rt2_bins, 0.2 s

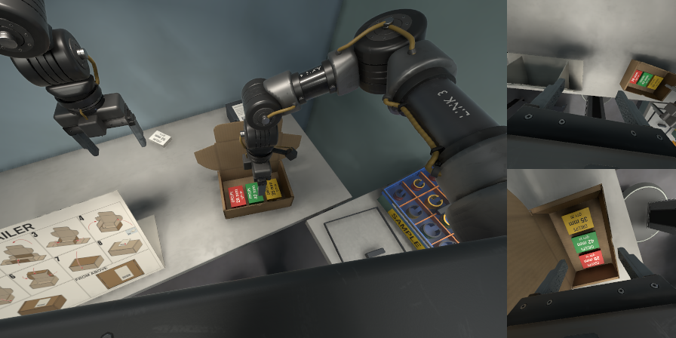R 465 -78 157, -1 0 -100, -100 -1 1, 93. L 486 251 353, -1 2 -100, 13 -99 -2, 94. Base. Head -9 57. Camera 119 -10 757, 53 -8 -84, -15 -99 0

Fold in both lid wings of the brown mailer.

0 111 105 166 127 144 83 46 137 135 116 138 129 183 44 128 128 128 128 128
